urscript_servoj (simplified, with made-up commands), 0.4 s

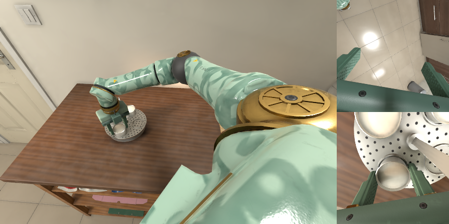R joints 76 41 -95 78 -125 86 31, 514 -279 73, -1 -1 -100, -30 -95 1, 54. L joints 134 24 -127 114 158 -113 108, 350 208 328, -19 48 -86, 4 88 48, 110. Torso joints 423. Base. Head -53 46. Camera 88 -65 611, 42 -56 -72, -80 -60 0
right: servoj([1.3327, 0.7167, -1.6494, 1.3546, -2.1797, 1.5063, 0.5379])
right: rq_move(130)
left: servoj([2.3419, 0.4119, -2.2247, 1.9965, 2.7582, -1.9697, 1.8797])
left: rq_move(0)
set_torso([0.423])
set_base([0.000, 0.000, 0.0000])
set_head([-0.9331, 0.7982])

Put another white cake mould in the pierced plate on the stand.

right: servoj([1.3319, 0.7142, -1.6494, 1.3496, -2.1787, 1.5057, 0.5356])
right: rq_move(102)
set_base([0.000, 0.000, 0.0003])
